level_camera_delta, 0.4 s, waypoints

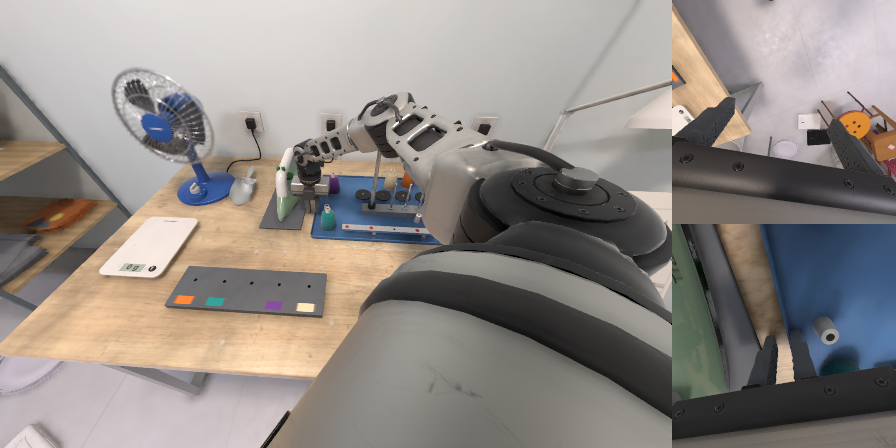R -77 504 569, 1 100 0, 100 -1 -7, 17. L -510 125 -139, 0 100 0, -63 0 -78, 110. Base. Head -51 45. Camera 520, 0 71 71, 100 0 0

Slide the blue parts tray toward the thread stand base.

R502488500500498500499 L500500500 B500500500
